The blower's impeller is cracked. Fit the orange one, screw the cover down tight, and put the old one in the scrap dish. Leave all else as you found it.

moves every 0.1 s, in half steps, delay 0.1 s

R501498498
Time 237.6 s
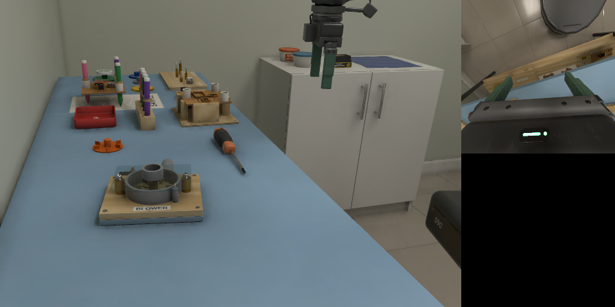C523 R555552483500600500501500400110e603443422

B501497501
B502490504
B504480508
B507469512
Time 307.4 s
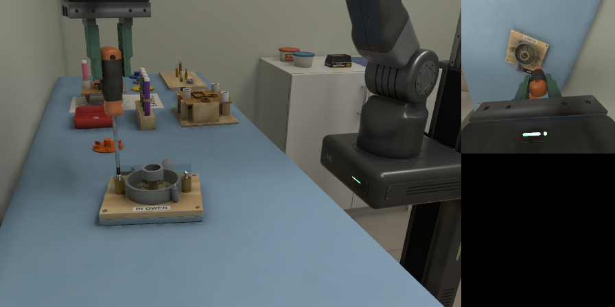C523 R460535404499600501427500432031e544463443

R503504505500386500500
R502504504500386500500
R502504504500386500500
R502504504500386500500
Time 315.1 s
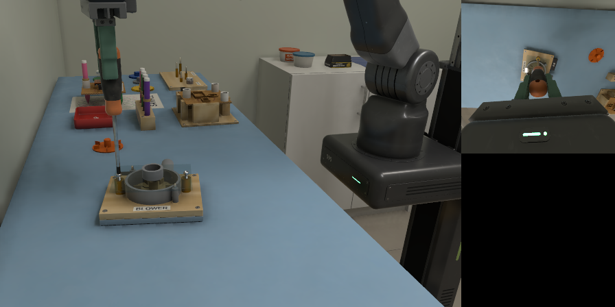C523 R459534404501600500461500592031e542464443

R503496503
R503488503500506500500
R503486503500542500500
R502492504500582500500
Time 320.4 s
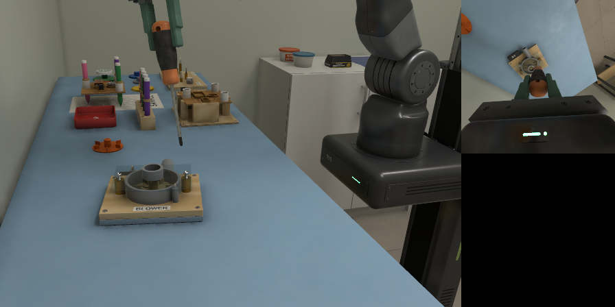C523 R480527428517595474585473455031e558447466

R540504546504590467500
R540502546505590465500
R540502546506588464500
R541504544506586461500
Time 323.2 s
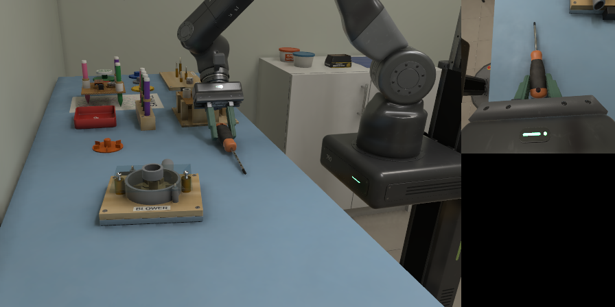C523 R502585475517577439404500474032e536459492

hold
hold
hold
hold
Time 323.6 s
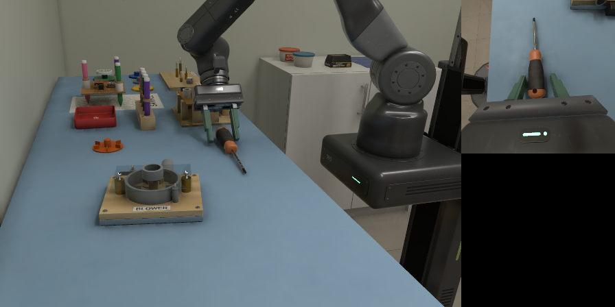C523 R502586475516579440404500474050e537459491

hold
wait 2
R503500497
hold
hold
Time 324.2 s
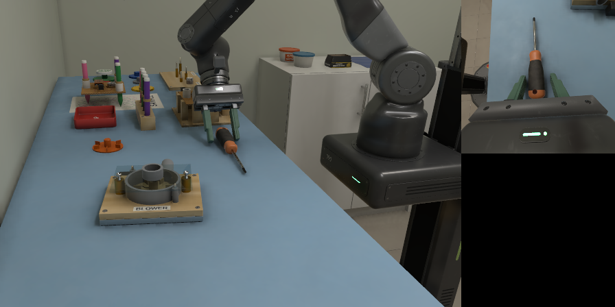C523 R502586474516579441404500474050e537458491

R501498498
hold
R501496498
R503484500
R501466498
R501448493502500501500
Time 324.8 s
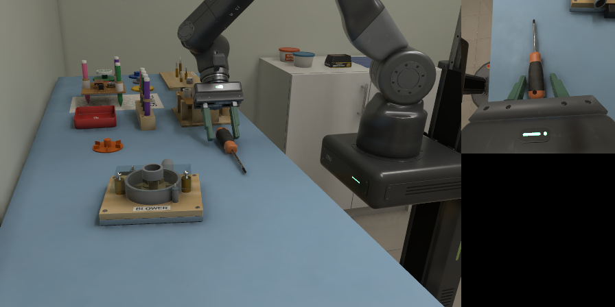C523 R502582474516579441404500474050e539457491

R495440483504500501500
R488452461510502500500
R477468440516504503500
R468480422522506505500
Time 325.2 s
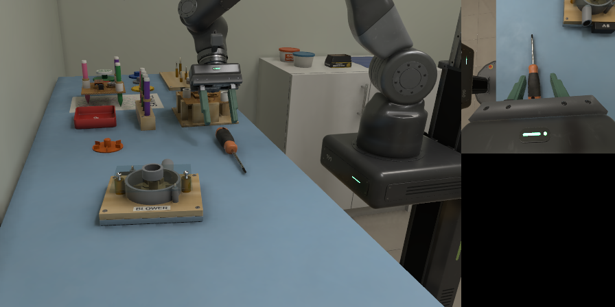C523 R499572466515583447403501475050e548451484

R464484414523506506500
R464484411523506506500
R464482411523506506500
R465484413523506506500
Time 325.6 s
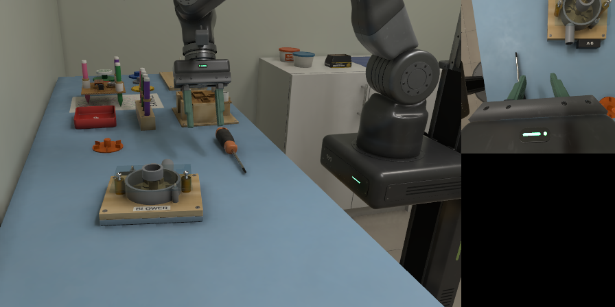C523 R491569447509592462402501479050e552449471

R465484413522506505500
R465484413522506505500
R464482414525506505500
R464482414525506505500
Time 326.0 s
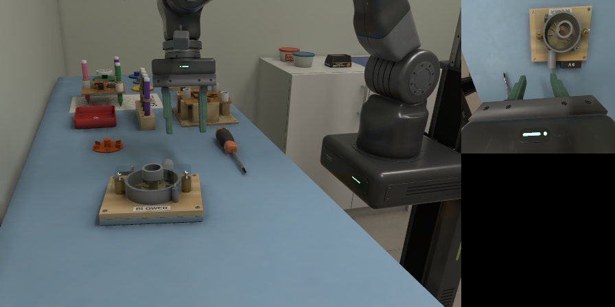C523 R482565428505598480401502484050e552452459

R464482414523506506500
R468484419521504506500
R473490429517504504500
R481508451513504503500
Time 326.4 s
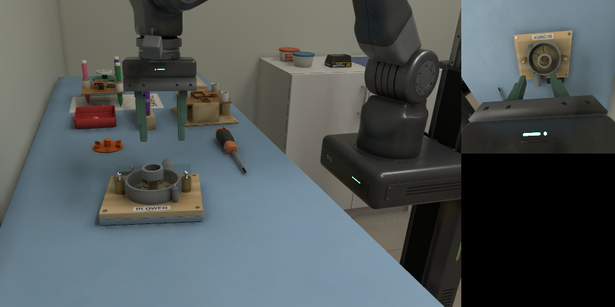C523 R475562410501600496401501488050e548458446

R487528471509502502500
R494542488
R500546497
R503540503
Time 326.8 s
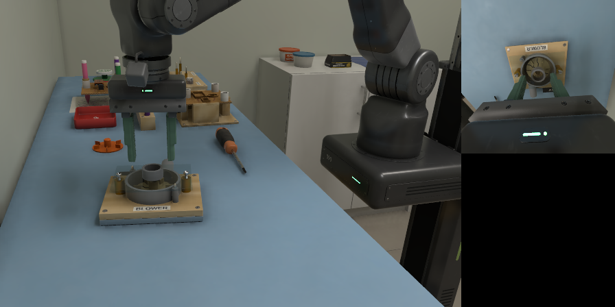C523 R473571405500600500401500489050e544464440

R502528504
R502516504
R502504501
hold
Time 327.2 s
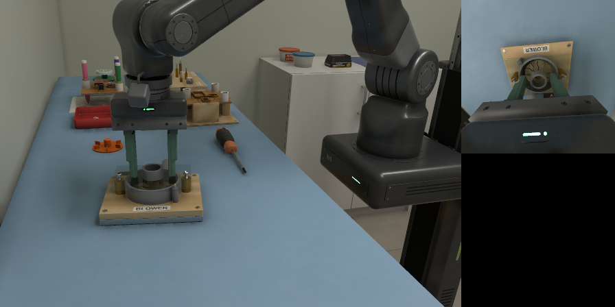C523 R473575406500600500401500488050e543465439

R502498501500500500494
hold
hold
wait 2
R502498501499500502494
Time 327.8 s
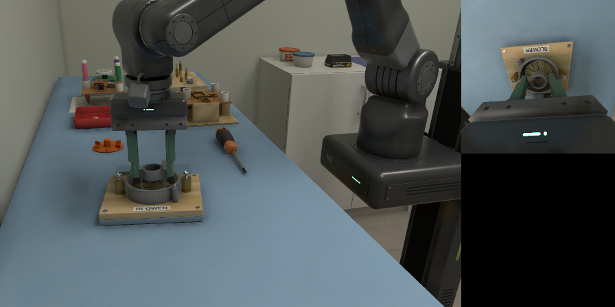C523 R473575406500600500401500488044e543465439

hold
R502498501500500500494
hold
R502498501500500500494
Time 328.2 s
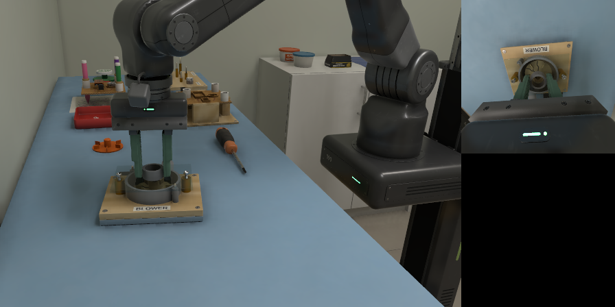C523 R473575406500600500401500488033e543465439

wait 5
R500498503
hold
R502498504
hold
R500498503
hold
R500494503
R500482503
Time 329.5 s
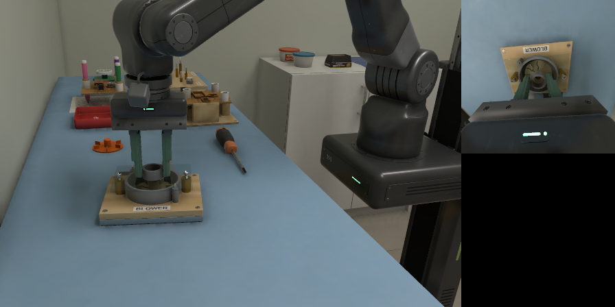C523 R473574406500600500401500488033e543465439

R503466503
R507448503
R516440503
R538452500
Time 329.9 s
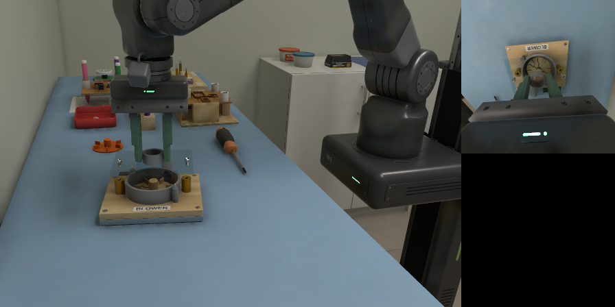C523 R475564406500600500401500489033e547461442

R562474499
R581490499
R595500500
R601504500
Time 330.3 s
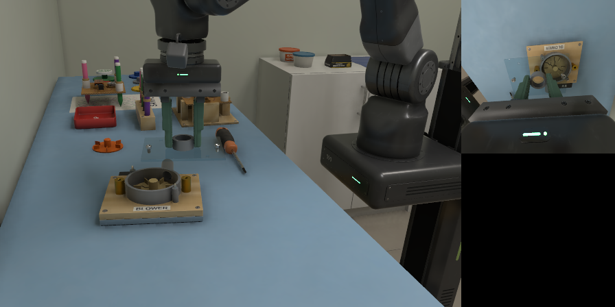C523 R491562405500600500401500488033e559453445

R601506500
R599508498
R595514500
R574532501
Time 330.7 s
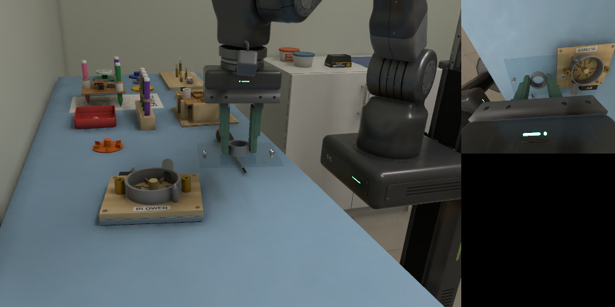C523 R515565405499600500401499488033e571448448

R548552501
R526570500
R509574502
R502558501
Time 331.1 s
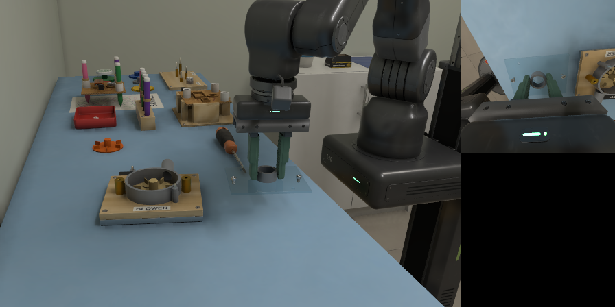C523 R520579405500600500401500488033e569451442

R500538503
R500526503
R500520503500500500517
R502510501
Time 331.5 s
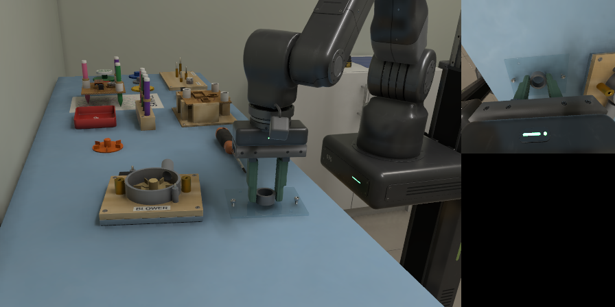C523 R519586405500600500401500489033e565454438

R502502501
hold
hold
hold
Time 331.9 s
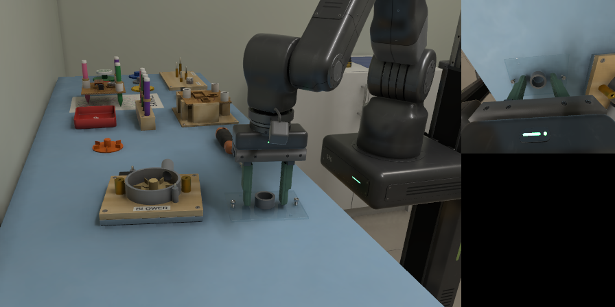C523 R519586405500600500401500489050e565454438

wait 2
R502482501
R500464503
R496442502
R489428501500500500485
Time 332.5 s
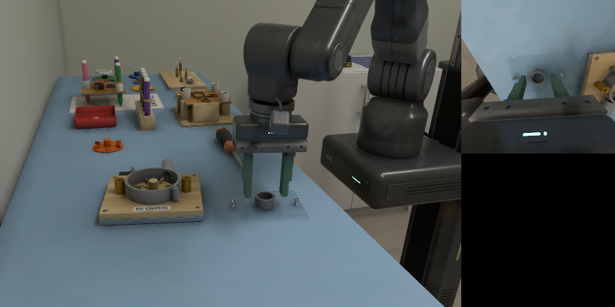C523 R519577405500600500401500489050e568451442

R466436503
R439458505
R417478504
R402488503
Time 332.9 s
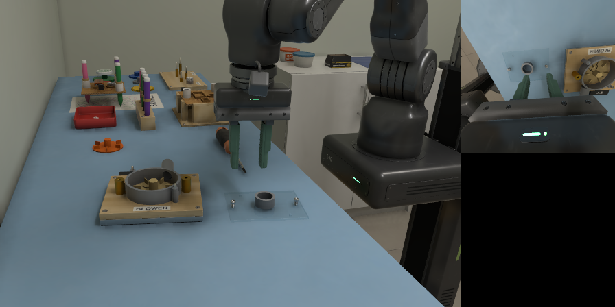C523 R507569405500600500401500488035e565451445

R399490503
R399490503
R401490504
R409494504
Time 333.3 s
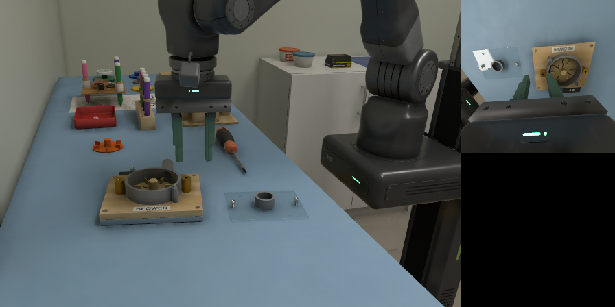C523 R482567406501600500401501488035e552458442

R432508504
R456522503
R479536504
R494544501
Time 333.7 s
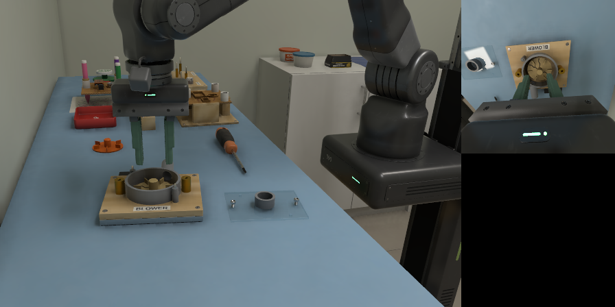C523 R473572406501600500401501489035e544464440

R502540501
R502530501
R502514501
hold
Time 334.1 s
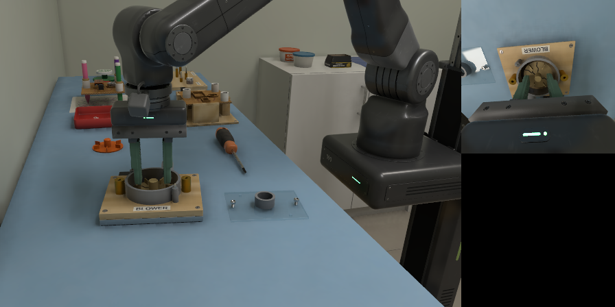C523 R473579406500600500401500489035e542467438

hold
R502498501499500502465
hold
R502498501500500500500
hold
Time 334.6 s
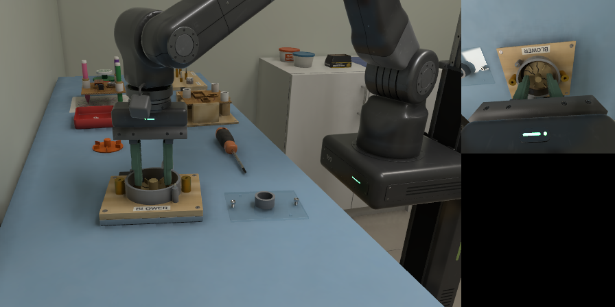C523 R473579406500600500401500488015e542466438

R503500503
hold
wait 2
R502488501
R502478501
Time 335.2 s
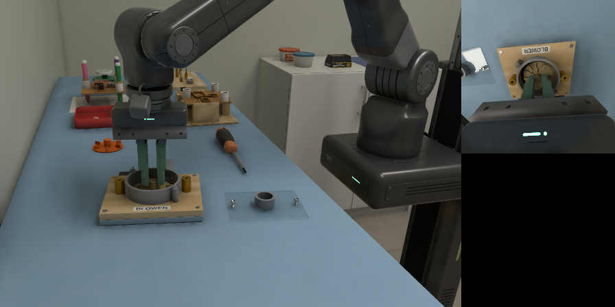C523 R473579406500600500401500489014e542466438

R502464501
R502454501
R500436503
R501432506
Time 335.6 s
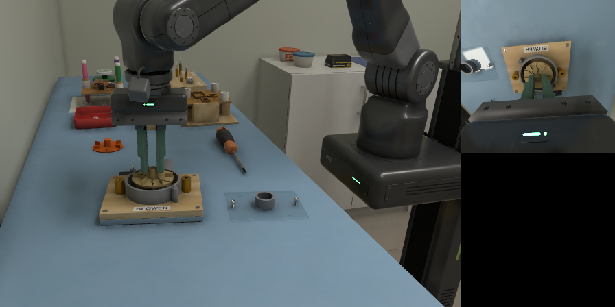C523 R473567406500600500401500488014e545463441

R498452519
R494472536
R486492561
R481510580
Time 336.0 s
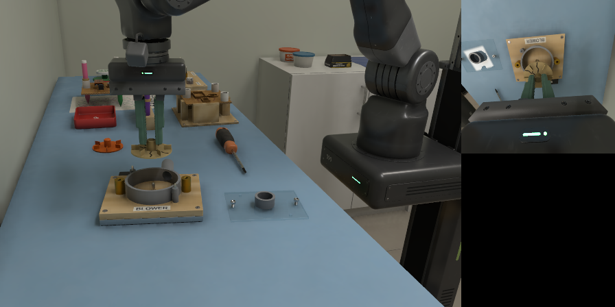C523 R471562413500600500401500488014e546460446

R478524593
R477526598
R479524599
R480524597
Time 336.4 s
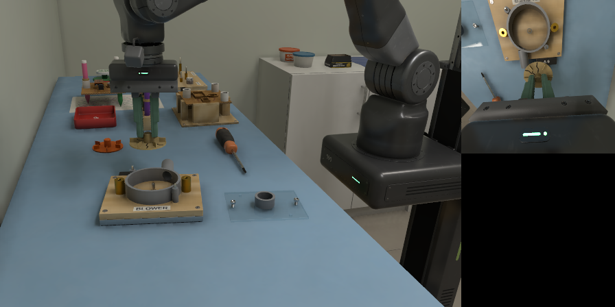C523 R466569437500600500401500488014e542459454

R480524592
R480526584
R486534561
R494542536
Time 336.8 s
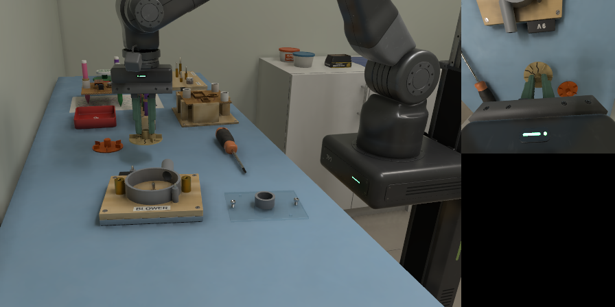C523 R462575452500600500401500489014e536461461

R499542514
R502536504
R503528500
R501522498500500500521
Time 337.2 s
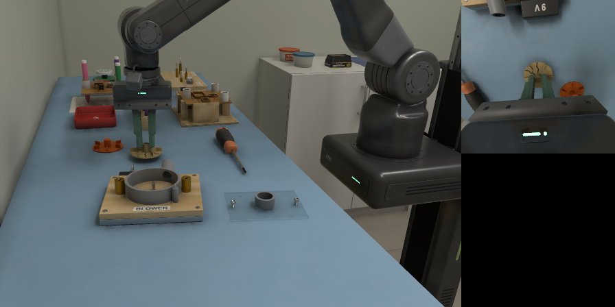C523 R462583454500600500401500488014e532464460

hold
R500502500
hold
hold
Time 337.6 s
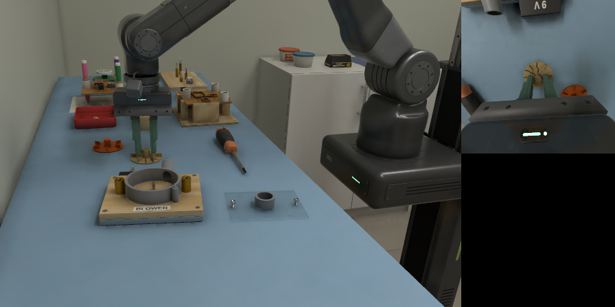C523 R461585453500600500401500488035e531465460

hold
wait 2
R503482500
R502464501
R493450505
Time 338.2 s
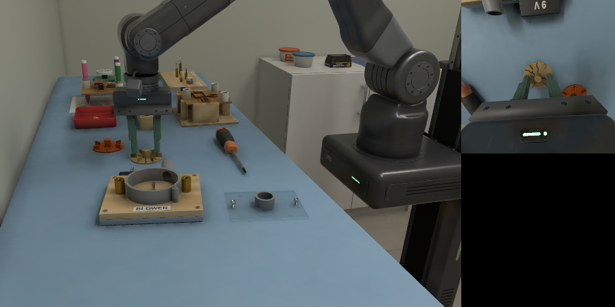C523 R461582453500600500401500488035e533464461

R480448512
R457462527
R434480539
R422494545
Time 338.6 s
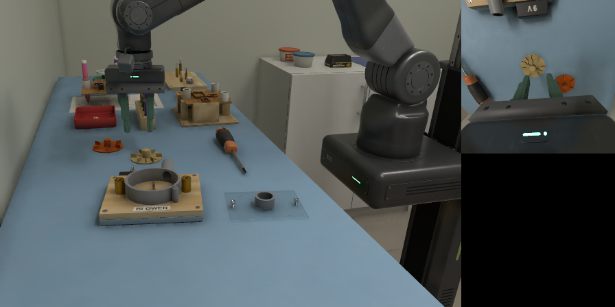C523 R452573459500600500401500489035e531465464

R423496543
R441496534
R463496524
R483498512
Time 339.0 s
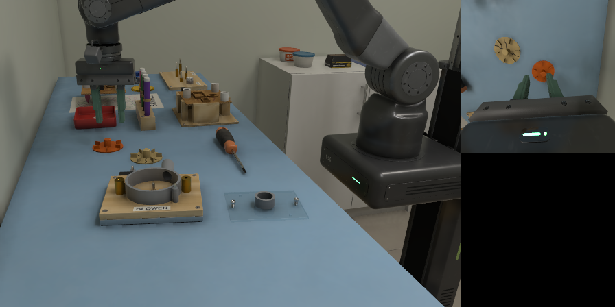C523 R439572466501600500401501488035e522473467

hold
hold
hold
hold
hold
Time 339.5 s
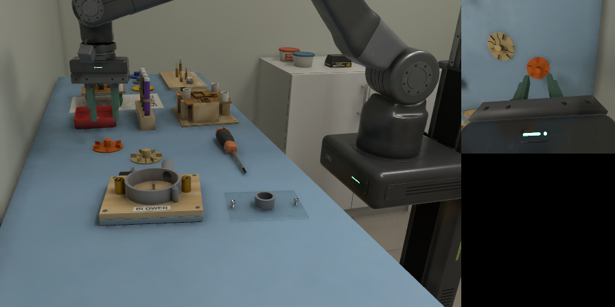C523 R438572467500600500401500488035e521473467

hold
R501498498
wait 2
R503498500
R503502500
R503514503
R502528504
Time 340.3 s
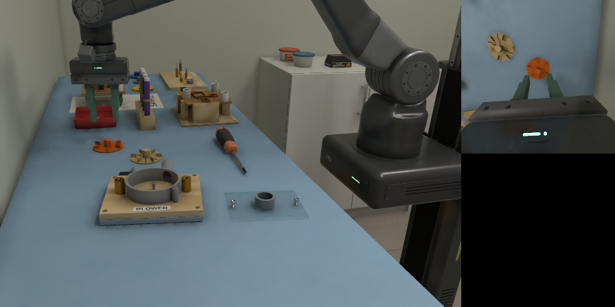C523 R438574467500600500401500488035e521474467

R502538504
R503542503
R503538503
R502530501
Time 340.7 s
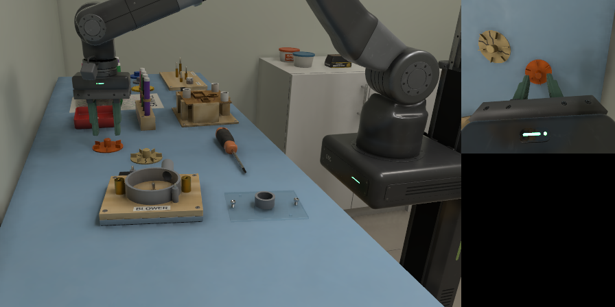C523 R438583467500600500401500488035e518477467

R503516500
R503504500
hold
hold
R501498498500500500465
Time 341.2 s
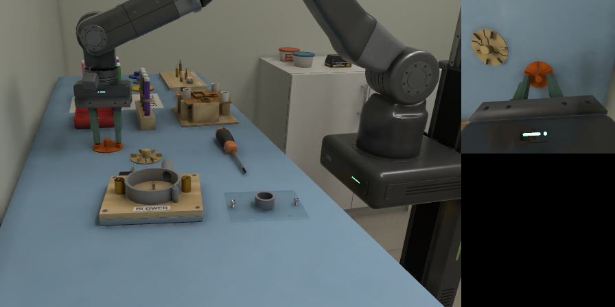C523 R438585467500600500401500488035e517478467

hold
hold
R502498501
hold
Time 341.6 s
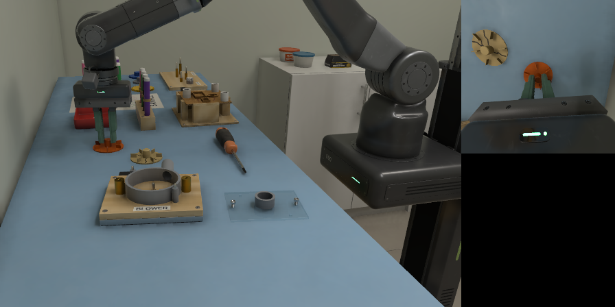C523 R438585467500600500401500488014e517478467

hold
R503490500
R503474500
R503452497
R505430494
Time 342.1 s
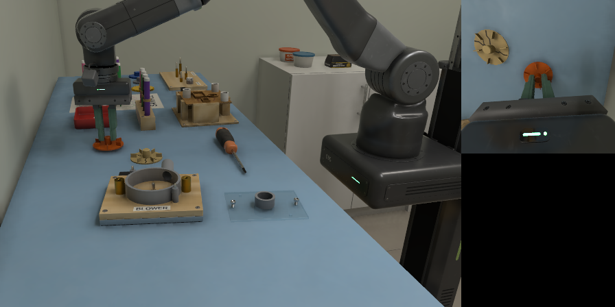C523 R438580467500600500401500488014e519476467

R515430479
R527448455
R539470433
R548484418
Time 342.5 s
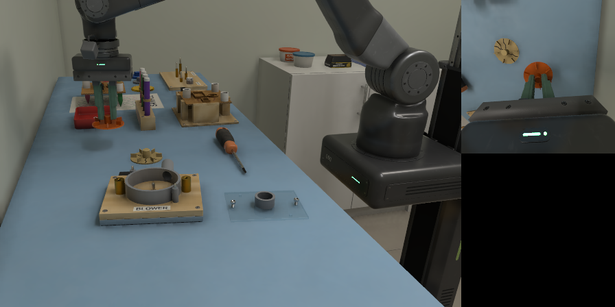C523 R442569460500600500401500489014e527469463

R553490409
R555492408
R555494411
R555492411
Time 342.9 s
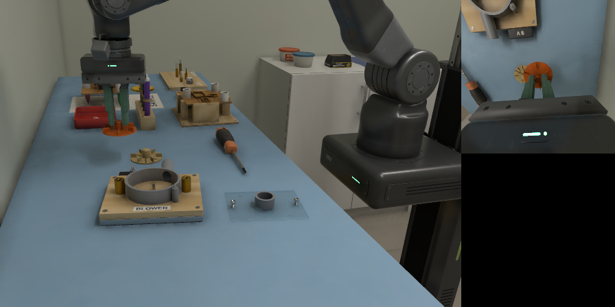C523 R455567438500600501401500488014e535464455

R553492409
R553492409
R552492411
R551494415
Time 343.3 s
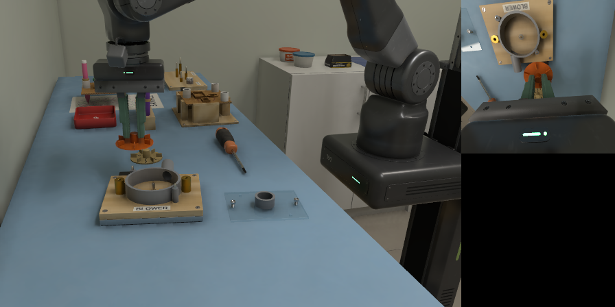C523 R466565418500600501401500489014e542462447

R541502430
R529514452
R517526473
R508532491
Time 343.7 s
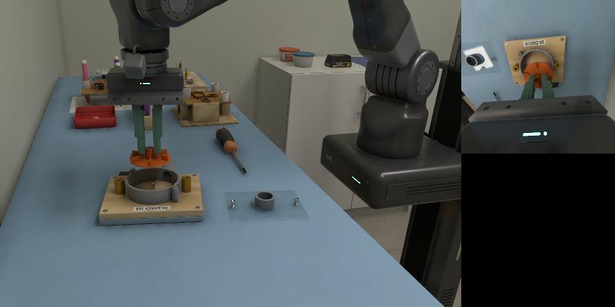C523 R473568406500600501401500489014e545463441

R503526500
R502512504
hold
hold
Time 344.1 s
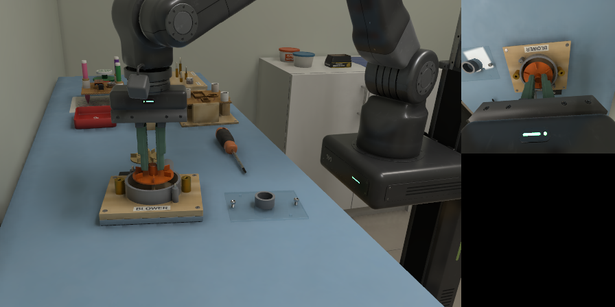C523 R473572406500600500401500488014e544464440

R502498501
hold
hold
R500498503
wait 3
R500506503
R500516503
R499520502
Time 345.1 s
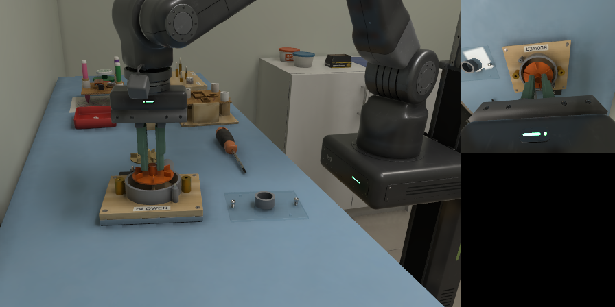C523 R473574406500600500401500488014e543465440

R502516501
R502514501
R502516501
R502520501
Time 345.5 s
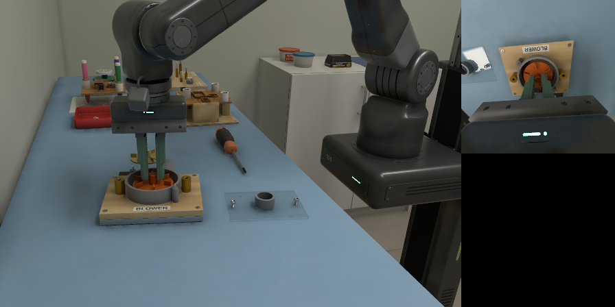C523 R473577406500600500401500488014e542466439

R502524501
R502526501
R502526501500500500500
hold
